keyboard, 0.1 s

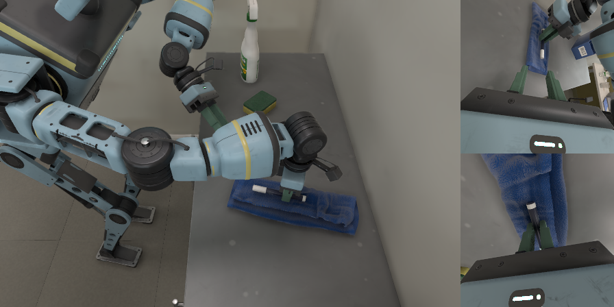R 144 715 505, -5 100 0, -25 -1 -97, 12. L -15 625 643, 59 56 -58, -31 -50 -81, 38. Camera 753, 0 75 66, 100 -1 0

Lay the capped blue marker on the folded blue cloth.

R> f2 x12
